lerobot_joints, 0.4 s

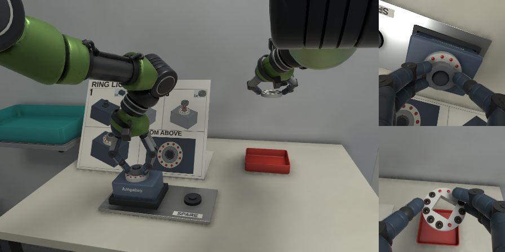R joints 9 23 64 54 -62 36, 766 -228 245, 80 1 -60, 11 -99 12, 44, tips 0 -32 145, 12 22 145, -12 37 147. L joints -22 24 50 -32 -99 -53, 534 97 98, -1 -1 -100, -23 97 0, 27, tips 0 22 145, 12 -21 146, -12 -23 146. Torso joints 836. Base. Camera -17 -187 419, 91 23 -34, 23 -97 -5
{"right_j1.pos": 8.8, "right_j2.pos": 22.6, "right_j3.pos": 64.4, "right_j4.pos": 54.4, "right_j5.pos": -62.4, "right_j6.pos": 35.6, "right_grip.pos": 35, "right_thumb_x.pos": 0.0, "right_thumb_y.pos": -32.1, "right_thumb_z.pos": 145.5, "right_index_x.pos": 11.5, "right_index_y.pos": 21.5, "right_index_z.pos": 144.9, "right_middle_x.pos": -11.5, "right_middle_y.pos": 36.5, "right_middle_z.pos": 146.6, "left_j1.pos": -22.2, "left_j2.pos": 24.1, "left_j3.pos": 50.3, "left_j4.pos": -31.6, "left_j5.pos": -98.9, "left_j6.pos": -53.0, "left_grip.pos": 21, "left_thumb_x.pos": 0.0, "left_thumb_y.pos": 21.9, "left_thumb_z.pos": 144.6, "left_index_x.pos": 11.5, "left_index_y.pos": -20.6, "left_index_z.pos": 145.9, "left_middle_x.pos": -11.5, "left_middle_y.pos": -22.7, "left_middle_z.pos": 146.0, "t1.pos": 835.8, "forward.pos": 0.0, "left.pos": 0.0, "turn_left.pos": 0.0}

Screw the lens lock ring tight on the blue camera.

{"right_j1.pos": 8.9, "right_j2.pos": 22.6, "right_j3.pos": 64.3, "right_j4.pos": 54.4, "right_j5.pos": -62.4, "right_j6.pos": 35.6, "right_grip.pos": 23, "right_thumb_x.pos": 0.0, "right_thumb_y.pos": -22.0, "right_thumb_z.pos": 143.7, "right_index_x.pos": 11.5, "right_index_y.pos": 20.7, "right_index_z.pos": 145.1, "right_middle_x.pos": -11.5, "right_middle_y.pos": 18.6, "right_middle_z.pos": 143.1, "left_j1.pos": -23.6, "left_j2.pos": 10.9, "left_j3.pos": 69.4, "left_j4.pos": -40.5, "left_j5.pos": -68.8, "left_j6.pos": -100.0, "left_grip.pos": 9, "left_thumb_x.pos": 0.0, "left_thumb_y.pos": 8.0, "left_thumb_z.pos": 139.8, "left_index_x.pos": 11.5, "left_index_y.pos": -11.3, "left_index_z.pos": 143.1, "left_middle_x.pos": -11.5, "left_middle_y.pos": -13.2, "left_middle_z.pos": 143.3, "t1.pos": 835.8, "forward.pos": 0.0, "left.pos": 0.0, "turn_left.pos": 0.0}
